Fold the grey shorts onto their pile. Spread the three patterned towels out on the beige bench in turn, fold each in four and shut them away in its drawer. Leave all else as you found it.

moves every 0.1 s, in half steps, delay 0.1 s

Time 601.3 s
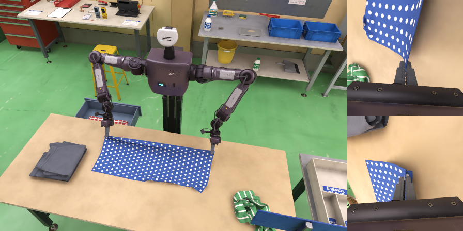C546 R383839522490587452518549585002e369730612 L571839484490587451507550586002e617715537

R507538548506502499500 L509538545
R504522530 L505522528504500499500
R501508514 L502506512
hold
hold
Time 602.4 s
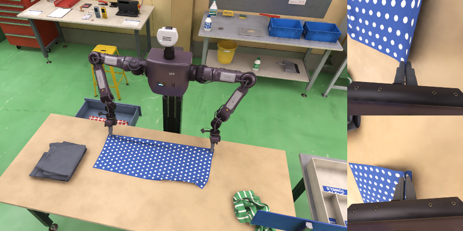C546 R386848533492590456518545588002e369730612 L573848495491589456507545589002e619721540

R510502551506500501500 L509500549508494500500
R507502550508502499500 L509500547508494500500
R509502547508502499500 L509502545508496500500
R504502530 L506500529
R500500512
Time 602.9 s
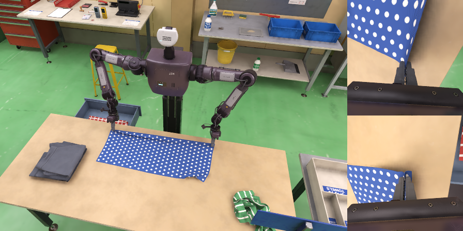C546 R388849547493593463519538591002e371726617 L576849508493592463502538593002e618716537

hold
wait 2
L500498502
hold
hold
R499504504 L500504502498500500500
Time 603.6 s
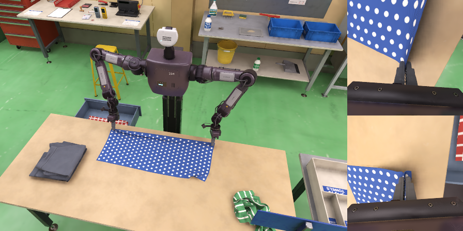C546 R388849547493593463519538591002e371726617 L576849509493593463502537593002e617716537

R498508502 L501508504
R500508502 L501508504496500501500
R500508502 L503508504496500501500
R499510506502500500500 L501508506
R500510510504500499500 L499508506498500500500
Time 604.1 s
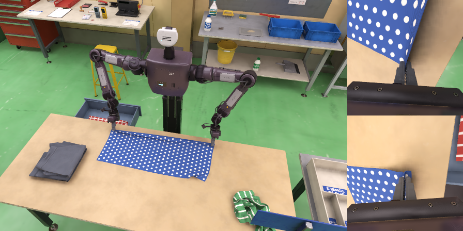C546 R388851547493593463519537591002e370727615 L576851509492592460501540592002e619720540

R501508514504500501500 L501508506
R501506514504500501500 L501506508
R502504512 L501504506
R499502506502502500500
R499500504
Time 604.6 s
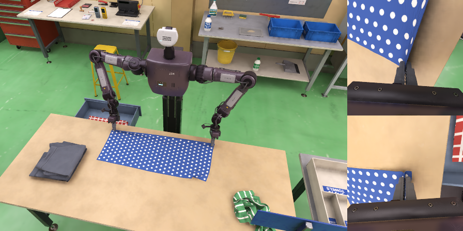C546 R389853549493594466518535592002e369728614 L576853511492591459501541591002e620723541

hold
R499500504500500500505 L500498502502500500510
L500498502502500500506
R499500506500500502507 L500500502500500500509
L502500502
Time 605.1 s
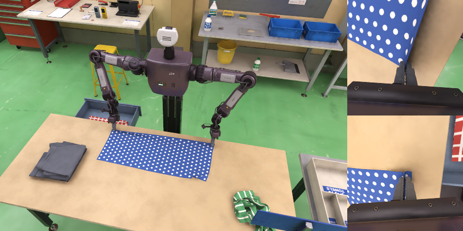C546 R389853549494594466519534592008e369728614 L576853511492591460501540592002e620723541

R503498506500500500505 L501498504500500500514
R503498506 L501498504
R503498506500500500509 L503498504500500502511
R501498508502500500500 L509498504502498502500
R502498510502500500509 L518500509506496499509
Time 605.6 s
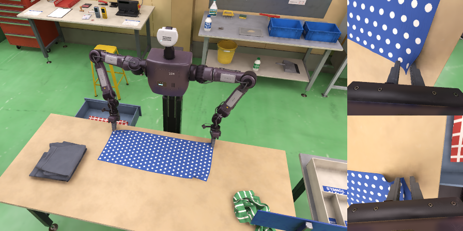C546 R389853550493594467519534592022e370727614 L577853511492591460500540592024e620721540

R505496513502500500500 L526500507508496499500
R505494517504500499509 L533500512508496500509
R505490513 L530496509506496501500
R504488509502500500500 L525496505506496499500
R503484506506498499500e507500517 L516486501508492500500
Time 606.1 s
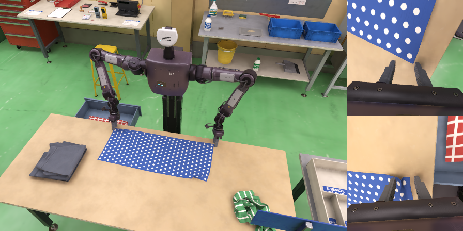C546 R389852553494595469519531593040e371725617 L583852512493594465496534594042e617716537

R501476504508494500500e508494519 L508474500513490502500
R501462504508492500500e510488522 L502460498513488502500e472444479
R501452506510494500504 L501450494512486500503
R501444506510494500500 L501440494512488500500
R501442506508492500500 L499438492513488502500
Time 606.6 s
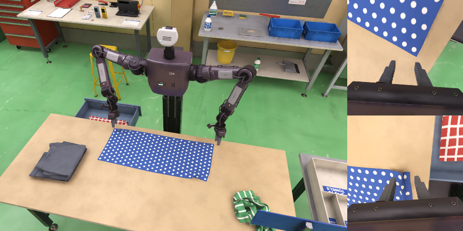C546 R390842554495597477514524596040e374722624 L585842511495597475486524596042e609700532

R501462504 L500460498
R500488502502500500500 L500486500502498500500
hold
hold
hold
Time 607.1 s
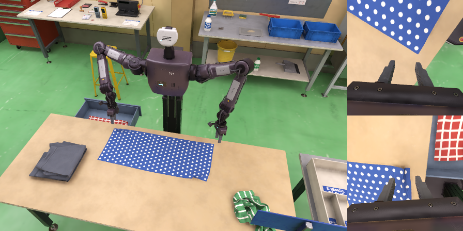C546 R390836555496598480511520597044e375721626 L585835510496598480481519596045e605694533

hold
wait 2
L502500502
R502500500
R504500499 L502500502
hold
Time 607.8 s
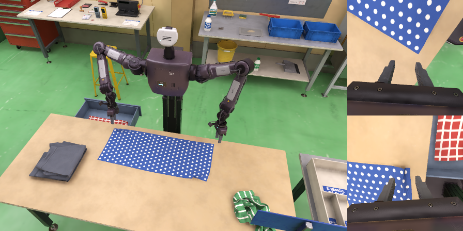C546 R390836554496598480511521597044e375721625 L585835510496598480481519596045e605694533

hold
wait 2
L502500500500498500500
L501500496498496502500
L502500491497492505500e510506510
L504502487497488505500e520512519
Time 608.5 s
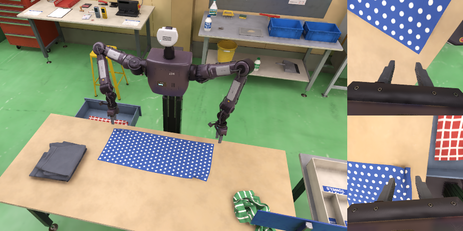C546 R390836554496598480511520597044e375721625 L585836509495598479479520596045e607695534

L503504483497486507500e524516522
L500504480496484509500e525520526
L500504478494480509500e528526531
L495506474494478511500e533532533
L491508473497476515500e533540533
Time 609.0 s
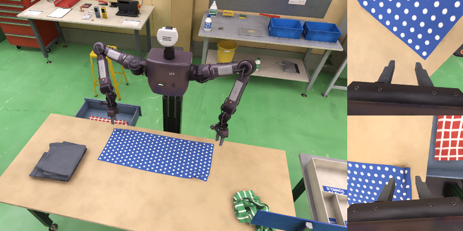C546 R390836554496598480511520597044e375721625 L586837504492596474464521591045e612699540

L488512470497474519500e533548534
L479514465496474521500e530556531
L471514463496472523500e528566529
L460514461499472525500e526572528
L449514457501474526500e520582521
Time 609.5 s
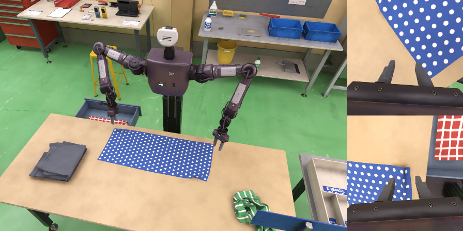C546 R390836554496598480511520597044e375721625 L581840495482593468440515578045e621713549

L436514453502476530500e515584513
L421512450502478532500
L409508448504482534500
L394502447506484533500e488592482
L382496447508488533500e478590468
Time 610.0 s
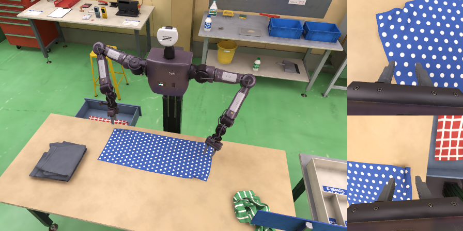C546 R390836554496598480511521597044e375721625 L561844481463586465423492563045e624737551

L373492451512492532500e467586455
L369494464516496530500e455582447
L367496476519502523500e445570437
L368502492523508516500e436558429
L373508506524514508500e426546422
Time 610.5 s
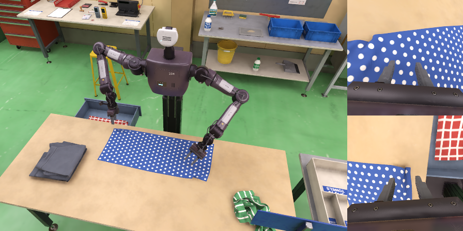C546 R390836554496598480511521597044e375721625 L526844469442577473425462555045e613760538

L383514518524518499500e419532418
L397516528525522491500e413516417
L414514530523524481500e407502418
L434508529518524476500e404488423
L451504521513522471500e403474427
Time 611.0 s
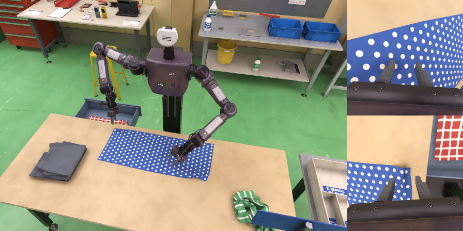C546 R390836554496598480511520597044e375721625 L495848473443582503433452557045e591767516

L467496510508520466500e402464435
L479488498504516465500e402456443
L490482488499510464500e408450454
L494478479497500464500e410450464
L490474471494490467500e412454474
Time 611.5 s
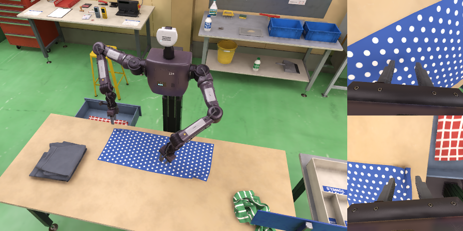C546 R390836554496598480511521597044e375721625 L486846475473595516431469565045e565757499

L484470468488482470500e415462483
L476474472487474476500e425470492
L471478477489468484500e435480498
L472484481488468490500e445486500
R502498502 L473488487489472494500
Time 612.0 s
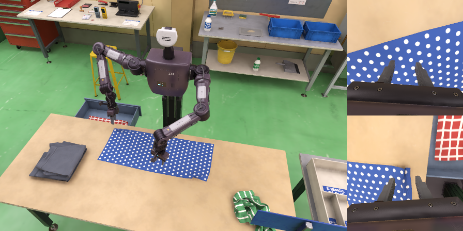C546 R390836554496598480511521597044e375721626 L479839466496600504412495548045e542746496

L476490490491474498500
L477492494494478499500
L481494497494482499500
L487496498494486499500
L492496500496490501500
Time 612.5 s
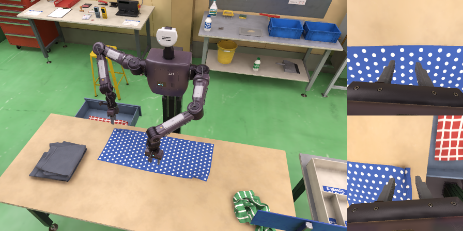C546 R390836554496598480511521597044e375721626 L473837463499600497404500530045e537746496

hold
hold
hold
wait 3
L505498503
hold
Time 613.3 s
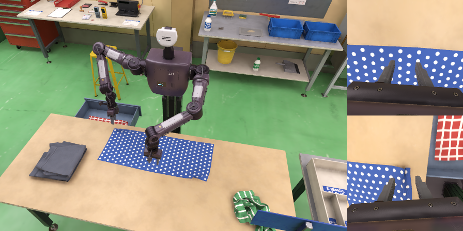C546 R390836554496598480511521597044e375721626 L471837463499600495403500525045e536746497

hold
hold
R533498494502486502500 L500500500
R564498484505474503500 L500504498500498500497
R576498480507470503500 L500508498
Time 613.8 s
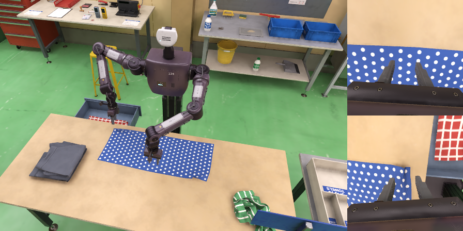C546 R393836554496598480507520598044e374722624 L471837463499600495403500525045e536746497

R576498482507470503497 L500506498
R574498482507470503500 L500504500
R572500484507470503500 L500504500
R570498485507470503500 L500506500
R570498485507470503500 L500506500500498502500
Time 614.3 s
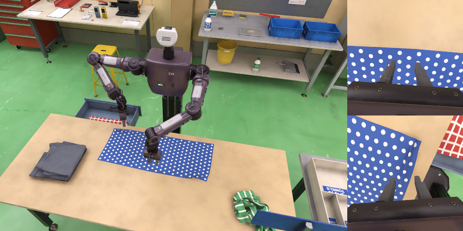C546 R413836548499599486478514597041e367731606 L471839462499600495403501525042e534747497

R570498483507472503500 L500506500
R568500485507472503500e509542386 L500506500500498500497
R566500485507470503500 L500506500500500500497
R565498488505470503500 L498506502500500500500
R567500487505472503500 L498506502
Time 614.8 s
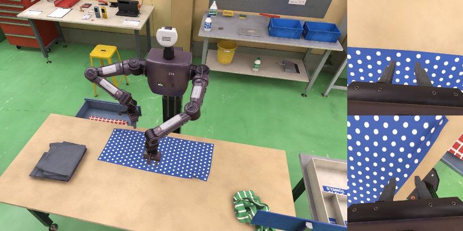C546 R431836543499600492451507587041e367743577 L470841461499600495403500523042e532748498

R567502487504472501500e542524400 L500504502500498500497
R567504487502472500500e547504404 L502504500
R565506488502472500500e553490404 L500506500
R563508488502472502500e557484406 L500506502
R563508488502472502500e565482412 L498506502
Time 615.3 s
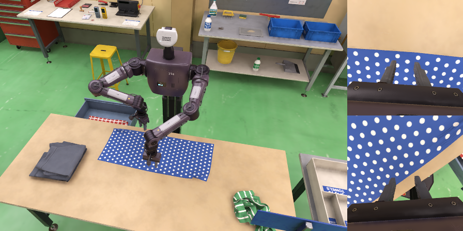C546 R451837539500600495428503569041e383747544 L469844461499600496403500522039e530749499

R561512490502472500500e564482427 L500506502
R559514491502472500500 L500506502
R560514493504472501500 L500506500
R560516493504472499500 L498506502502500500500
R560518493502472500500 L500506502
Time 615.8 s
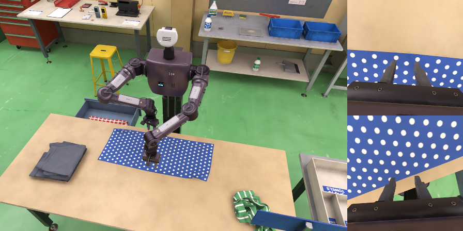C546 R467841536500600498412501547041e401747528 L468846461499600496403500523039e528750500

R557518491502472500500 L500506502
R556518494502472500500 L500506502500498500500
R552518494502474500500 L500506502
R532512496500484500500 L500502502
hold
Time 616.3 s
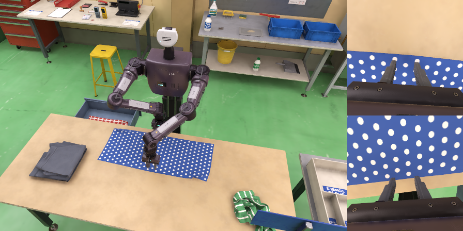C546 R481846534500600500403500524041e413751522 L468848460499600497402500522039e526751501

R500498502500500500500 L501498504
R499498504
R500502502 L503502504
R508524500 L503516504
R516544501 L500532502
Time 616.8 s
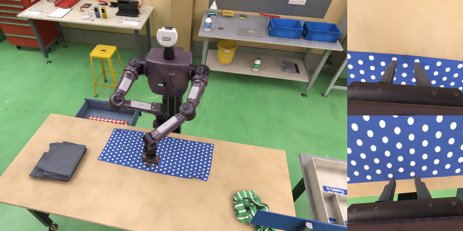C546 R482848533500600500403500522041e415753522 L468849461499600497402500522039e525752502

R512538500 L500530502
R504522501 L501518504
R500510502 L503508504
R500506502 L503504504
R500506502500500500497 L503502504
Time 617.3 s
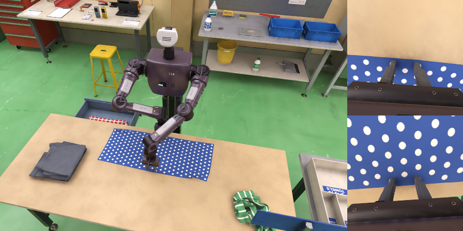C546 R484855533500600500402500522041e418756522 L468855460499600497402500522039e522755504

hold
hold
R500504502500500500508
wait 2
R500504502500500500497 L503502504500500500497
L503502504500500500508
hold
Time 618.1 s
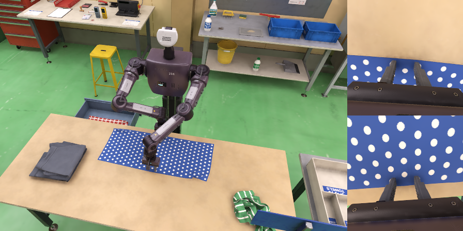C546 R484855533500600500402500522039e417756522 L468855460499600497402500522039e522755504

R498504502500500500508
hold
R500504502500500500497 L503502504500500500497
Re504496497
hold
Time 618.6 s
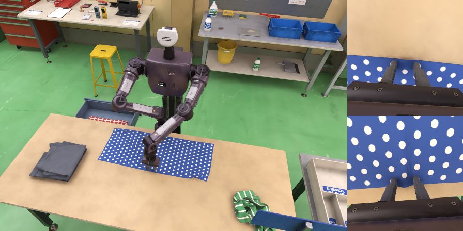C546 R484855533500600500402500522037e417756523 L467855460499600497402500522037e522755504

L503502504500500500508
R498504502500500500497 L503502504500500500497
hold
R500504502500500500497
L503502504500500500508
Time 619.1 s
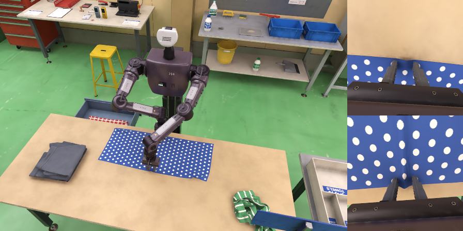C546 R484855533500600500402500522028e418755522 L467855460499600497402500522032e522755504

R500504502500500500497 L503502504500500500497
hold
R500504502500500500497
L503502504500500500508
R500504502500500500497 L503502504500500500497
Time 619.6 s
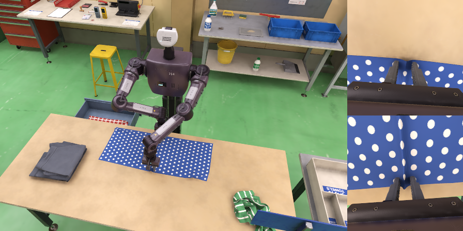C546 R484855533500600500402500522022e418755522 L467855460499600497402500522028e522755504

hold
R500504502500500500497
hold
R500504502500500500497 L505502503500500500497
hold
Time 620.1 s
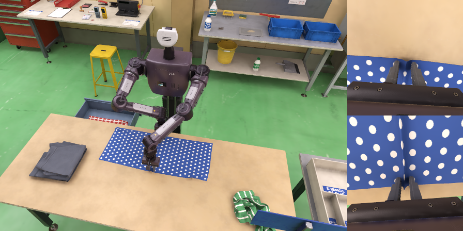C546 R484855533500600500402500522014e418755522 L467855460499600497402500522022e521755504

R500504502500502500497 L503502504500500500497
hold
R500504502500500500497 L503502504500500500497
hold
R500504502500500502497 L503502504500500500497
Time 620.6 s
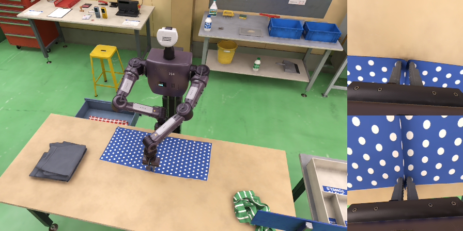C546 R484855533500600500403500522007e418756522 L467855460499600497402500522017e521755504

hold
R498504502500500500500 L505502503500500500497
hold
L503502504500500500497
hold
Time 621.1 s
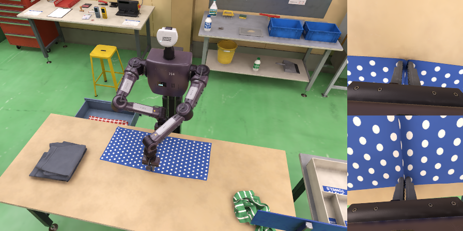C546 R484855533500600500403500522003e418756522 L467855460499600497402500522006e521755504

L503502504500500500497
hold
hold
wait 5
R500470498498500500500 L504468501496500501500
R499436496496500501500 L504432497492500501500
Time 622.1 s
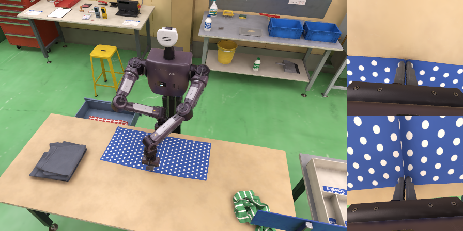C546 R484852533500600499402500522003e417754522 L467853460499600496402500522003e524754502

R501420496496500501500e503434481 L501418494490500502500e536452475
R499422496496500503500e514412477 L499422496490500502500
R495426493494496503500e511412484 L497424494493498503500
R490430492494494503500e504414491 L496428491493494505500
R482434491496492503500e498416500 L494434489493492505500
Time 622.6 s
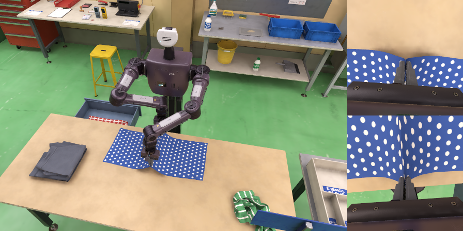C546 R483833531499600495402500520003e419738518 L467833458497599488402499521003e532744497

R477434488496492503500e487414508 L493434487493492505500
R473436487496492503500e481418516 L493436483493492505500
R469438488494492503500e470432522 L491436483493492505500
R465438486495492505500 L491438483491492506500
R464438484497494505500 L490438481491492506500e500466498
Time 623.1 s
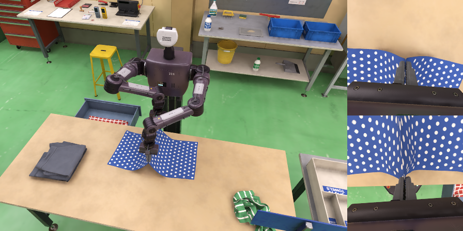C546 R475816527497599490401498513003e415715521 L464815453493598481401495513003e536736495

R464442484496492503500e463438540 L492440481493494505500e496460501
R464442482494492503500e468432545 L492442481493492507500e496466501
R464442482495490507500 L492442481494490509500
R464442480496486511500e478448543 L494440481494488513500
R459442477494484511500e483440550 L496440478497486515500
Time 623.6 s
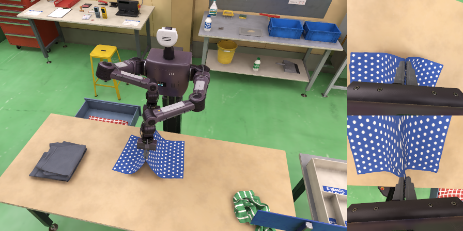C546 R465799522493599486400494504003e405700531 L462799447488596473401489506003e537726495

R457440476494484511500e477450551 L496440476497484515500
R454442474494484511500e477460551 L496440476497484515500
R452444472494484511500e483458558 L496444476494486513500
R450444471494486513500e482464556 L496444476495486515500
R450444471494486513500e481476548 L498446476497486515500
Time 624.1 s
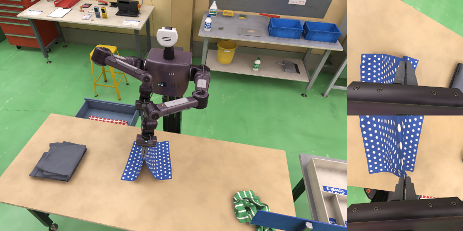C546 R452783514485597479402483490003e399685547 L460783440479592467404475492003e541721495

R451446469496484511500e487474551 L497446474497486515500
R451452467496484511500e491474549 L495450474497486515500
R449456465494484511500e489488539 L495456474495486515500
R449458465494484513500 L493460475495486515500
R451462465498486513500 L491464475499486514500
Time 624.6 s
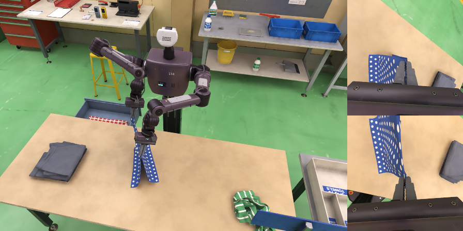C546 R437770504479594472407472476003e395679561 L458770433471587461410461481003e542717495

R450466463501486514500 L490464478503486516500
R450468463503486514500 L490468478505486517500
R448468461503486514500 L490470478505488517500
R449468459503484514500 L488468478503488518500
R449470459503484514500 L488470478503488518500
